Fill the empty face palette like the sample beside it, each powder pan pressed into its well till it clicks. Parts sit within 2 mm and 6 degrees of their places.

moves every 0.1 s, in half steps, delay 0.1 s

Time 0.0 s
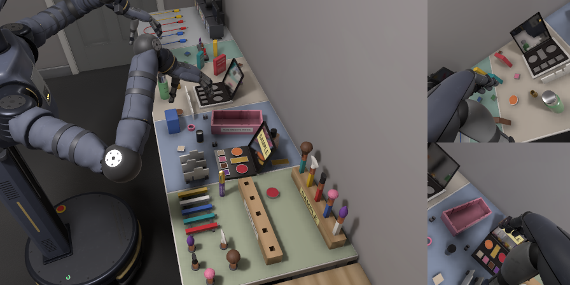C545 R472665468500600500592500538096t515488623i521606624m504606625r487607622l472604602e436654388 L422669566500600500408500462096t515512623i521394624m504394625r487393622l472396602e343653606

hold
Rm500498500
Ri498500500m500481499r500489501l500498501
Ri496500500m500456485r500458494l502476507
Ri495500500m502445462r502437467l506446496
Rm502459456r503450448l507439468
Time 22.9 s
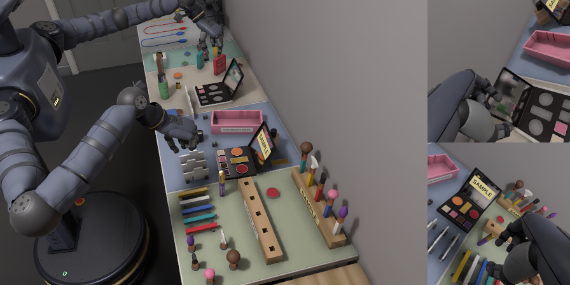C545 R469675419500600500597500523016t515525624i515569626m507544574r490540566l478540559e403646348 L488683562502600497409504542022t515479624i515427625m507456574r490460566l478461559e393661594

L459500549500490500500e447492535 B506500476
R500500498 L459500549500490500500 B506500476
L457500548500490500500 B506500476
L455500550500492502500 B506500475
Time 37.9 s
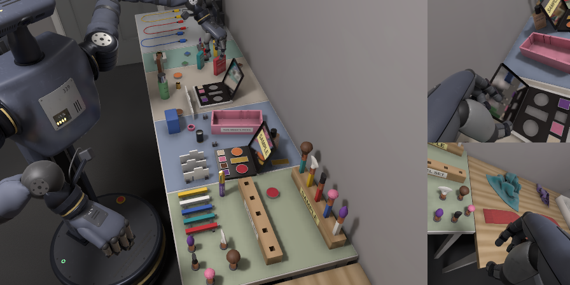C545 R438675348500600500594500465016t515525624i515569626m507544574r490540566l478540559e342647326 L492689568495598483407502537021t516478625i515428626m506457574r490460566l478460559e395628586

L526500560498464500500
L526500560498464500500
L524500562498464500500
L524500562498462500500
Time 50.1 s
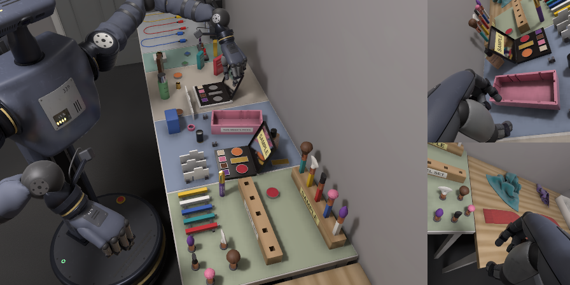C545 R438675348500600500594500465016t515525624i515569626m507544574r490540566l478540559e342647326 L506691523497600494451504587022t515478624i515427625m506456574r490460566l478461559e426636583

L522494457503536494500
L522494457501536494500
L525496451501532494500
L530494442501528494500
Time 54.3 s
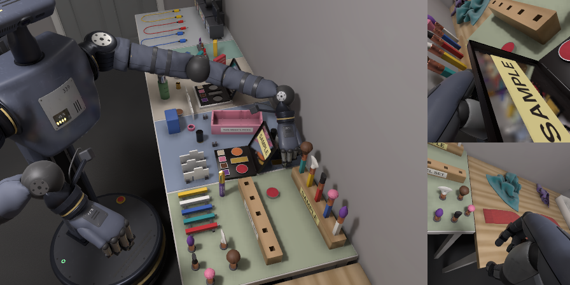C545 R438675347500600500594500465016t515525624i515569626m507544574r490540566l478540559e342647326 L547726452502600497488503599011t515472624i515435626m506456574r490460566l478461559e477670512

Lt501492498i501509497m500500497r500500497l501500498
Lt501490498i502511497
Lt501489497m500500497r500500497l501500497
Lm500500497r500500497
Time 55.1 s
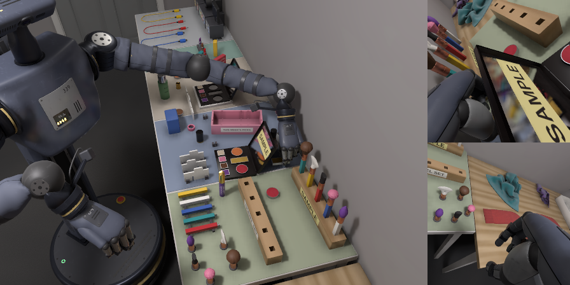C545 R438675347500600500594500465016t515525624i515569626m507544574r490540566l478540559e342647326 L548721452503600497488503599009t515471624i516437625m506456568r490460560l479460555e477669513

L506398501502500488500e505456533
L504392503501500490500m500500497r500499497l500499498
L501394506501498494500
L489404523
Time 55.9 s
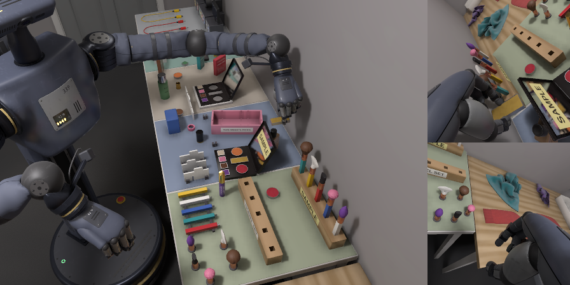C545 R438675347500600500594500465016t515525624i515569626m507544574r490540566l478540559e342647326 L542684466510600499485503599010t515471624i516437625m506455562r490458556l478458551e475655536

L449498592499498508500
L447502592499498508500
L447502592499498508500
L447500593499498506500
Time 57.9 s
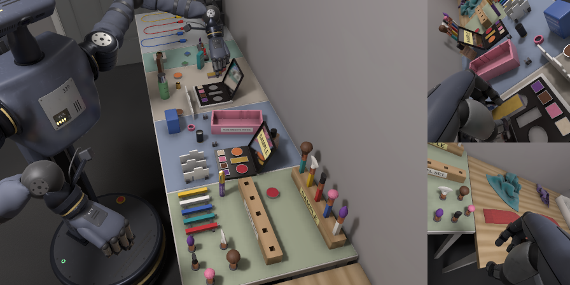C545 R438675348500600500594500465016t515525624i515569626m507544574r490540566l478540559e342647326 L491704553502600499476501597010t515471624i516437625m506455562r490458556l478458551e412635586

L500576500
L500556500
L500538500
L500520498
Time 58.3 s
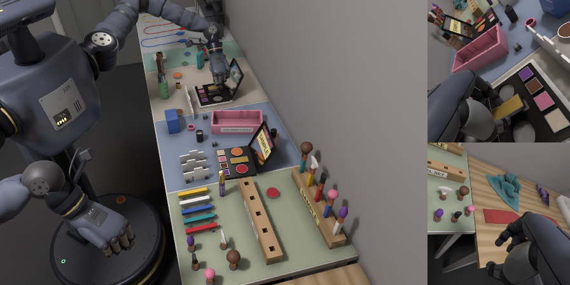C545 R438675348500600500594500465016t515525624i515569626m507544574r490540566l478540559e342647326 L491720553502600499476501597010t515471624i516437625m506455562r490458556l478458551e418638586

hold
hold
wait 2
L500500500499500504500
L500502500499500506500
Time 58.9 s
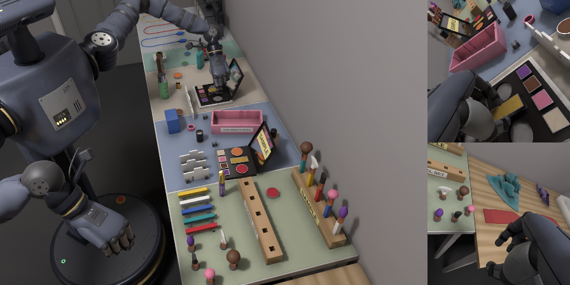C545 R438675348500600500594500465016t515525624i515569626m507544574r490540566l478540559e342647326 L491721553502600499476501597010t515471624i516437625m506455562r490458556l478458551e418639586

hold
L500502498
hold
hold
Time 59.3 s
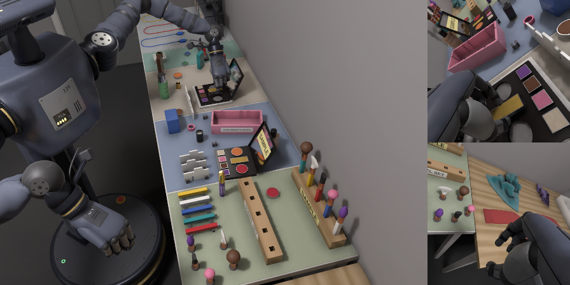C545 R438675348500600500594500465016t515525624i515569626m507544574r490540566l478540559e342647326 L491722553500600499476501597010t515471624i516437625m506455562r490458556l478458551e419639585

hold
L500502500t500495499i500505499
L500504500t500501500i500501500
Lt500502500i500499500
Lt500503500i500497500
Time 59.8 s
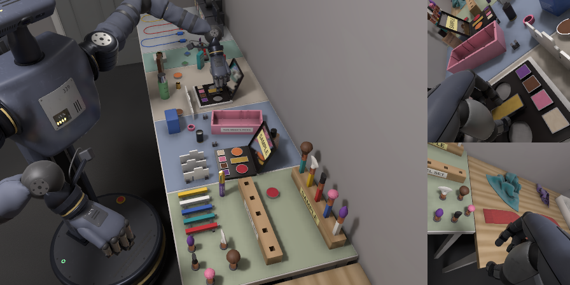C545 R438675348500600500594500465016t515525624i515569626m507544574r490540566l478540559e342647326 L491722553500600499476501597012t515472624i515436626m506455562r490458556l478458551e419639585

Lt500502500
hold
Li500498500m500501503r500501502l500501502
Lm500502507r500501504
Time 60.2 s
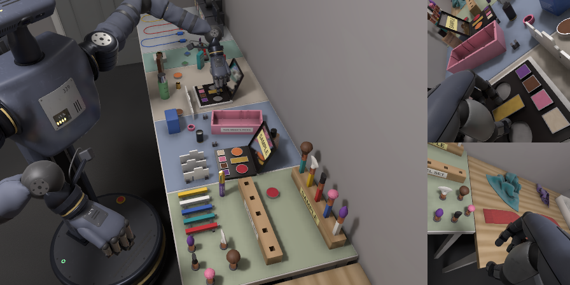C545 R438675348500600500594500465016t515525624i515569626m507544574r490540566l478540559e342647326 L491722553500600499476501597015t515475624i515433626m506455562r490458556l478458551e419639585

L500494498t500503500i500496500m500502508l501502505
L500468500500502500500t500511500i500488500m500500506r500501506l500501504
L498438502500506500500t500511500m500499504l500500503
L493412505500510500500m500499503r500500504l500500502
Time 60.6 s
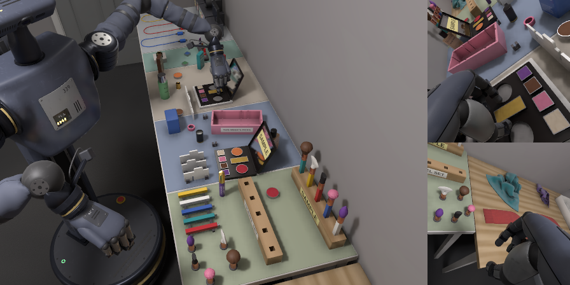C545 R438675348500600500594500465016t515525624i515569626m507544574r490540566l478540559e342647326 L491717553500600499477501597025t515481624i515425626m506457571r490460562l478460556e417638586

L486400512500514500500t500504500m500500503r500500502l501500502
L468404524500516500500i500499500r500500502
L452416538498518500500
L436438554498518500500l500501501
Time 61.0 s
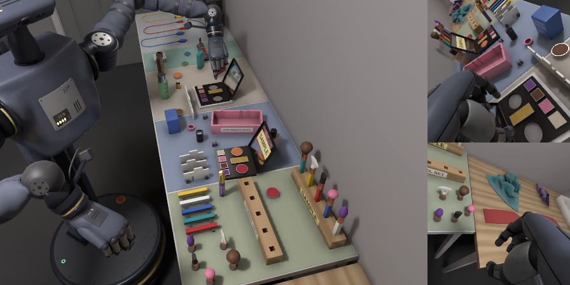C545 R438675347500600500594500465016t515525624i515569626m507544574r490540566l478540559e342647326 L486697557500600499488501599033t515487624i515420626m506457574r490460565l478460558e409634587

L423462562498518502500
L416482567500518502500
L416496569500516502500
L416506569498516502500l501500500
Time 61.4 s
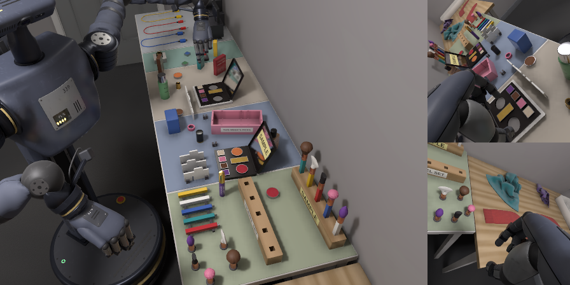C545 R438675348500600500594500465016t515525624i515569626m507544574r490540566l478540559e342647326 L469689570500600498501502600034t515487624i515420626m506457574r490460566l478461559e395632587

L416516567498518500500
L423538562500518500500
L432560553500518502500
L450580539500518502500
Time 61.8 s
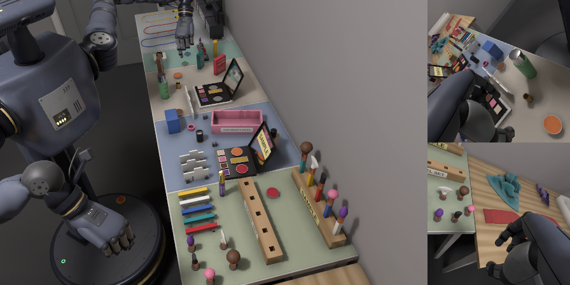C545 R438675348500600500594500465016t515525624i515569626m507544574r490540566l478540559e342647326 L454693583501600497513503599034t515487624i515420626m506457574r490460566l479461559e387633587

L468592526500516500500
L484590510502514500500
L494578503502512500500
L498558500
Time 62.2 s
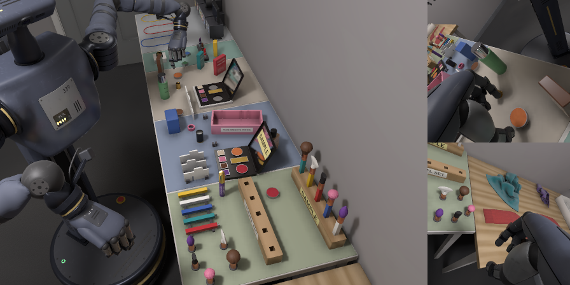C545 R438675348500600500594500465016t515525624i515569626m507544574r490540566l478540559e342647326 L446714589500600497526503597034t515487624i515420626m506457574r490460566l479461559e389641588

L500540498
L500520498
L500506500500500500500
hold
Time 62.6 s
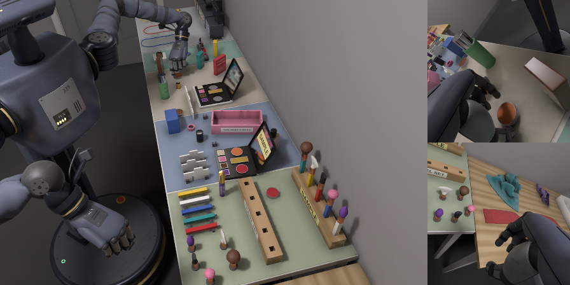C545 R438675348500600500594500465016t515525624i515569626m507544574r490540566l478540559e342647326 L446722589500600497527503596034t515487624i515420626m506457574r490460566l479461559e390643588

hold
L500514498t500496500i500504500
L500526498t500495500i500505500
L500520500t500495500i500505500
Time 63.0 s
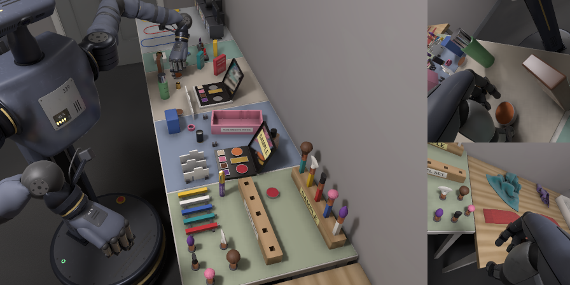C545 R438675347500600500594500465016t515525624i515569626m507544574r490540566l478540559e342647326 L446725589500600497527503596029t515484624i515423626m506457574r490460566l479461559e391644588

Lt500496500i500505500
L500500500502500500500t500496500i500506500
Li500506500
Lt500496500i500506500
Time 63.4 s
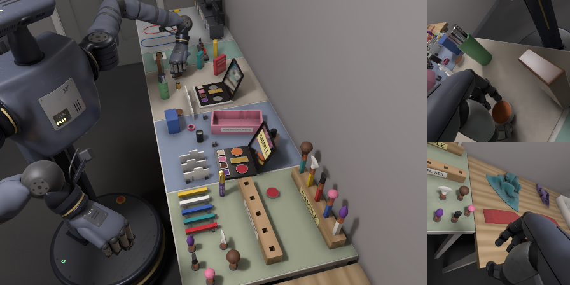C545 R438675347500600500594500465016t515525624i515569626m507544574r490540566l478540559e342647326 L445726589499600498527502596023t515481624i515428626m507457574r490460566l479461559e391644588

Lt500497500i500504499
Lt501492499i501508498m500500497r500500497l500500498
Lt500490498i501510497
Lm500500497r500500497l501500497
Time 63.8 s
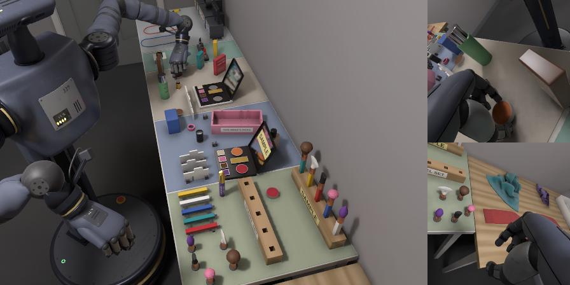C545 R438675348500600500594500465016t515525624i515569626m507544574r490540566l478540559e342647326 L446726589499600498527502596022t515480624i515430625m507456572r490460564l479461558e391644588

Lt500488498i501511498m500500497r500500497
L500494500t501489498m500500497l501499498
L500470500500502500500m500500497r500500497l500500498
L505448497500504500500
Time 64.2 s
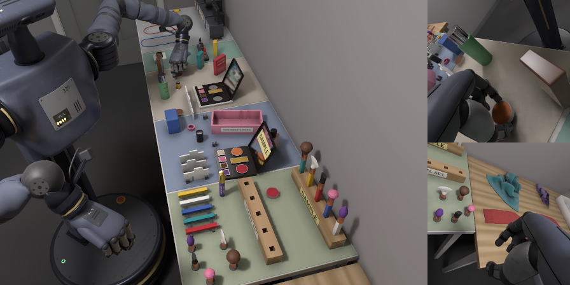C545 R438675348500600500594500465016t515525624i515569626m507544574r490540566l478540559e342647326 L446724589499600498528502596022t515480624i515430626m507456569r490460561l479460555e391644588

L527442484500508500500m500500497r500499497l500500498
L551448467500512500500
L571466453500514500500m500500497r500499498l500499498
L582486447500514500500
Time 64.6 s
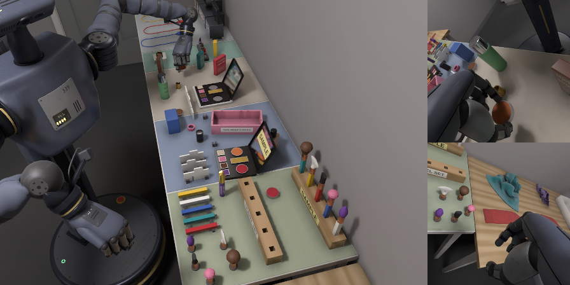C545 R438675347500600500594500465016t515525624i515569626m507544574r490540566l478540559e342647326 L455712582500600498536502593021t515480624i515430626m507456565r490459558l478460553e397641588

L587498443500514500500m500499498r500499498
L587502443500514500500m500499498l500499499
L582506445500514498500
L578512448500514498500
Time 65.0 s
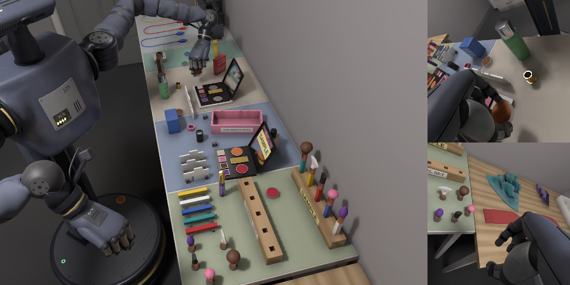C545 R438675348500600500594500465016t515525624i515569626m507544574r490540566l478540559e342647326 L472712572499600498544502590022t515480624i515430626m507455563r490458557l478459552e411643587

L565522457500512498500r500498499l500499499
L549532466500508498500
L529534482
L513530492
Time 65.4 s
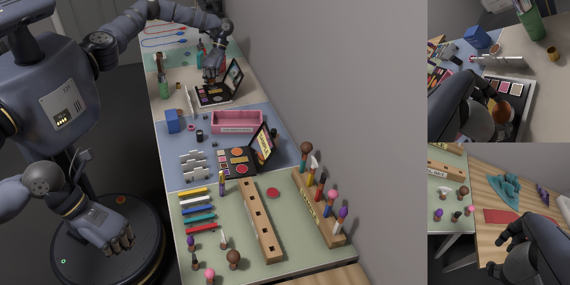C545 R438675347500600500594500465016t515525624i515569626m507544574r490540566l478540559e342647326 L485719563500600498551502586022t515480624i515430626m507455563r490457556l478458551e428646583

L505516497
hold
hold
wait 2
L500502500502502500500
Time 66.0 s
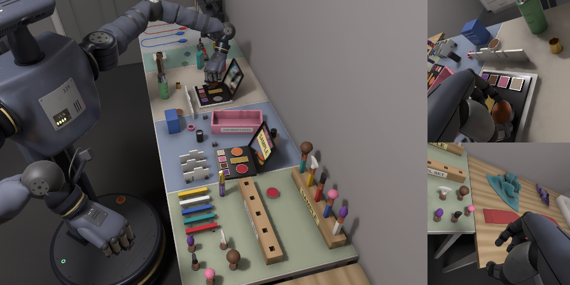C545 R438675347500600500594500465016t515525624i515569626m507544574r490540566l478540559e342647326 L486721562500600498551501586022t515480624i515430626m507455563r490457556l478458551e430646582

hold
L500502500
L500502500
hold
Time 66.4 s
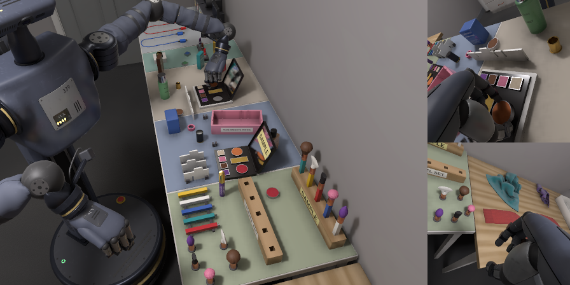C545 R438675347500600500594500465016t515525624i515569626m507544574r490540566l478540559e342647326 L486721562500600499552501586022t515480624i515430626m507455563r490457556l478458551e430646582

hold
L500502500t500492499i501508499
Lt500497500i500503500
Lt500501500i500499500
L500500500t500502500i500498500
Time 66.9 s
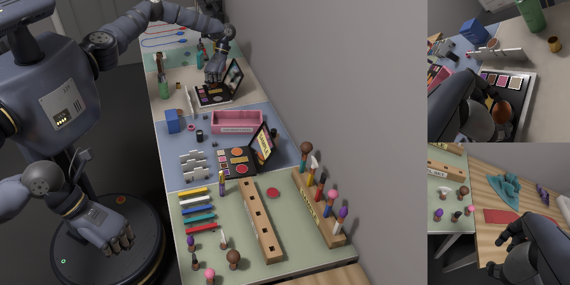C545 R438675348500600500594500465016t515525624i515569626m507544574r490540566l478540559e342647326 L486722562500600499552501586023t515480624i515429626m507455563r490457556l478458551e430646582

Lt500503500i500497500
Lt500504500i500496500
Lt500502500i500495500m500501502r500501502l500501501
Lm500501506r500502504l500501503
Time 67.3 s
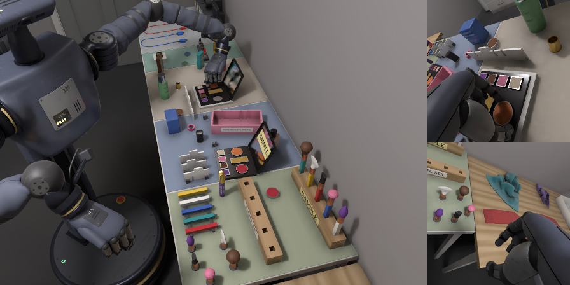C545 R438675348500600500594500465016t515525624i515569626m507544574r490540566l478540559e342647326 L486722562500600499552501586029t515484624i515425626m507455563r490457556l478458551e430646582

L500496500t500501500i500497500m500502507r500504505l501502506
L500470500500498500500t500503500i500497499m500501507r500502506l501501504
L500438498500494500500m500500505
L501414492498488500500m500499504r500499503l500500502
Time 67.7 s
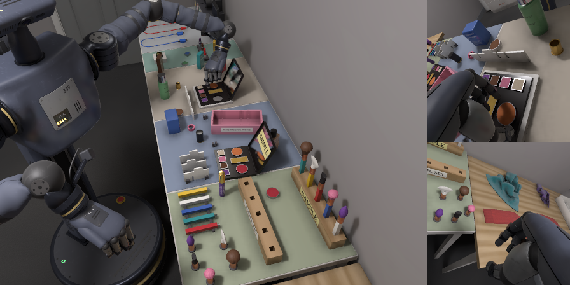C545 R438675348500600500594500465016t515525624i515569626m507544574r490540566l478540559e342647326 L486717562500600499551501586031t515486624i515421625m507458571r490460562l478460556e429646582

L502402482498482498500r500500502
L509404465498478498500r500500502
L518416444498478500500r500500502l500500502
L525438423498478500500
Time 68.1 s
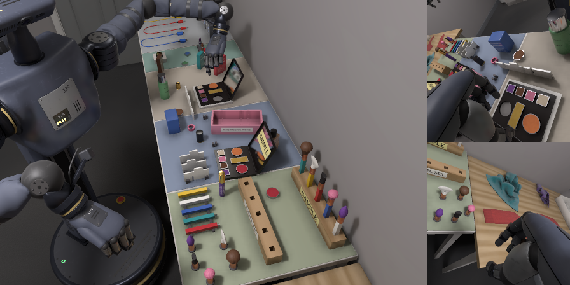C545 R438675348500600500594500465016t515525624i515569626m507544574r490540566l478540559e342647326 L488697556502600498538501592034t515487624i515420625m507457574r490460565l478460558e423644585

L529460407498478498500l501501502
L530480401498478498500
L530492399498478498500
L531498397498478498500
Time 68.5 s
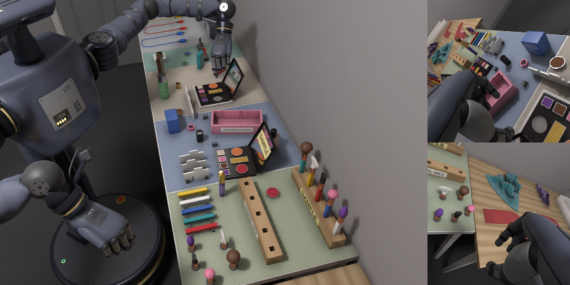C545 R438675347500600500594500465016t515525624i515569626m507544574r490540566l478540559e342647326 L494689536503600498522501597034t515487624i515420625m507457574r490460566l479461560e427644583

L533500396498478498500
L533500396498478498500
L531502397499478496500
L531502397499478496500
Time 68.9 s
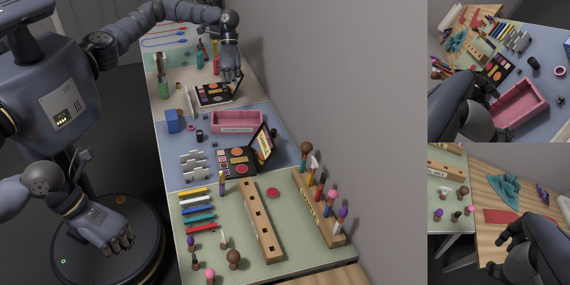C545 R438675347500600500594500465016t515525624i515569626m507544574r490540566l478540559e342647326 L502689511505600498504502600034t515487624i515420625m507457574r490460566l479461560e438646578

L533500398499478496500
L533500398500478498500
L531500395500478498500
L531500395499478496500e562504450
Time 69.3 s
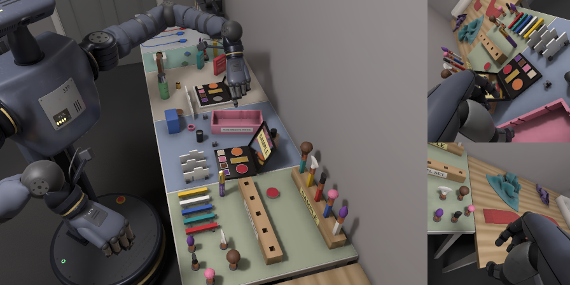C545 R438675348500600500594500465016t515525624i515569626m507544574r490540566l478540559e342647326 L509689488507600499487501599034t515487624i515420625m507457574r490460566l479461560e451648569

L533500398499478496500e560500444
L533500398501478496500e559502436
L533500398501478496500e558498431
L533500398501478496500
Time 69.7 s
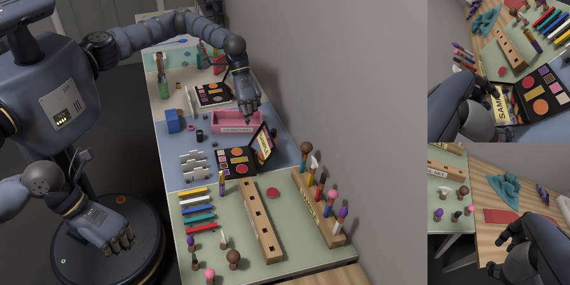C545 R438675348500600500594500465016t515525624i515569626m507544574r490540566l478540559e342647326 L515689468509600500473502596034t515487624i515420625m507457574r490460566l479461560e461648559

L533500398501478496500
L533500398500478498500
L533502398500478498500
L532508399501478496500
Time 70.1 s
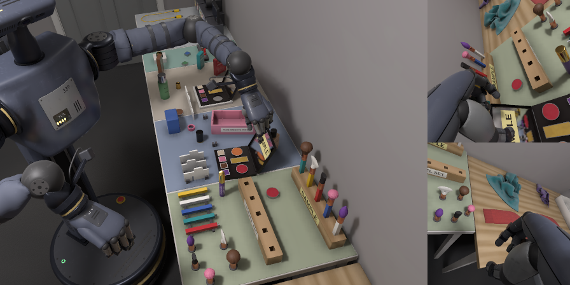C545 R438675348500600500594500465016t515525624i515569626m507544574r490540566l478540559e342647326 L523689442510599502456502590034t515487624i515420625m507457574r490460566l479461560e475647535

L534518402501478496500
L535540412503478496500
L533564426503478496500e515516409
L529584450501478496500e505528434
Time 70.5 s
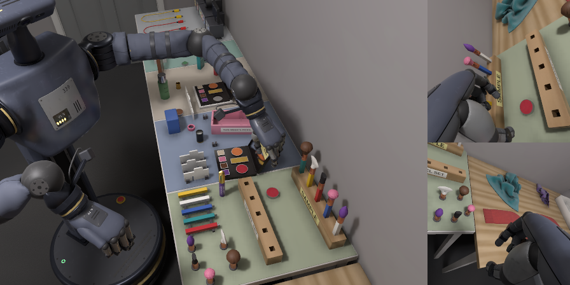C545 R438675347500600500594500465016t515525624i515569626m507544574r490540566l478540559e342647326 L530697422511599505442502582034t515487624i515420625m507457574r490460566l479461560e480650514

L526594473501478496500e500534454
L519592493500480498500
L514582504502484498500
L509560507
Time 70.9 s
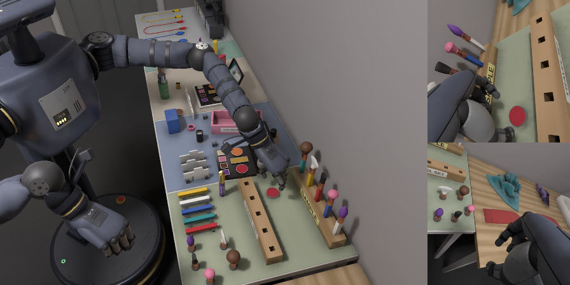C545 R438675347500600500594500465016t515525624i515569626m507544574r490540566l478540559e342647326 L534714419511599507432503573034t515487624i515420625m507457574r490460566l479461560e480655507

L505542507500498498500
L501522504
hold
hold
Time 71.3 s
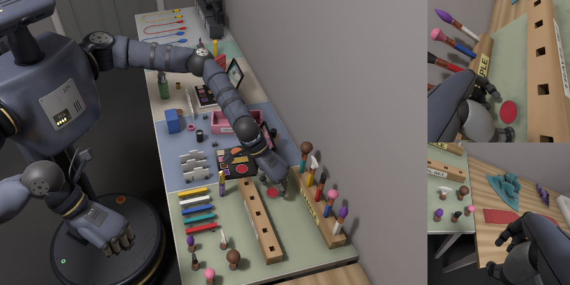C545 R438675348500600500594500465016t515525624i515569626m507544574r490540566l478540559e342647326 L535722419512599508430503572034t515487624i515420625m507457574r490460566l479461560e479660505

hold
L500514500t500496500i500504500
L500528500t500495500i500505500
L498522500t500495500
Lt500496500i500504500
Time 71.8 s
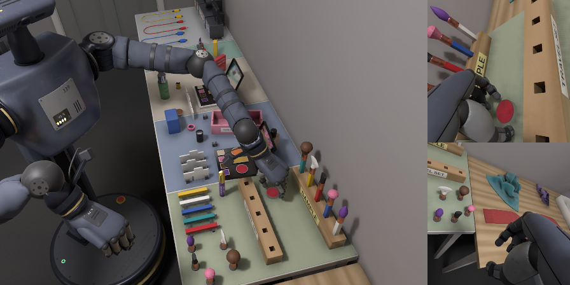C545 R438675347500600500594500465016t515525624i515569626m507544574r490540566l478540559e342647326 L535725419512599508430503572029t515484624i515423625m507457574r490460566l479461560e479662505

Lt500496500i500504500
Lt500496500i500504500
Lt500495500i500504500
Li500504500
